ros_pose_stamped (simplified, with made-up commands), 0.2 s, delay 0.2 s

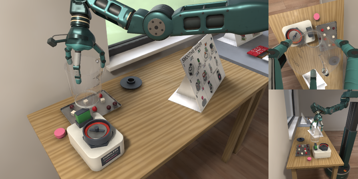R 558 365 351, 11 2 -99, 72 -69 6, 124, tips 0 -70 154, 61 35 153, -60 35 153. Base. Camera -83 641 742, 63 -50 -59, -63 -77 -2
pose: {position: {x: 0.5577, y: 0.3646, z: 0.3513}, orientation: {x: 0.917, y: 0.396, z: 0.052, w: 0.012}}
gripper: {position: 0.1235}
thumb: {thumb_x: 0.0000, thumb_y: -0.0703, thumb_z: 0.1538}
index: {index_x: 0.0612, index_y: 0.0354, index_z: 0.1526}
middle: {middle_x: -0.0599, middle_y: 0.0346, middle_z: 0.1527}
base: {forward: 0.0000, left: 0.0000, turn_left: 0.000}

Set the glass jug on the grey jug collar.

pose: {position: {x: 0.4739, y: 0.3938, z: 0.3251}, orientation: {x: 0.970, y: 0.242, z: 0.001, w: -0.002}}
gripper: {position: 0.1086}
thumb: {thumb_x: 0.0000, thumb_y: -0.0508, thumb_z: 0.1553}
index: {index_x: 0.0284, index_y: 0.0144, index_z: 0.1516}
middle: {middle_x: -0.0279, middle_y: 0.0146, middle_z: 0.1507}
